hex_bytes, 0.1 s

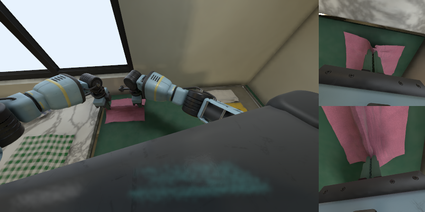R -123 549 400, 1 100 0, -6 0 100, 2. L -319 549 383, 0 100 1, -5 -1 100, 2. Base. Camera 608, 0 81 58, 100 0 0

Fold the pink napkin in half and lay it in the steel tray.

7EE80379A800800800F7F7FF80179D800800800F7A800800800
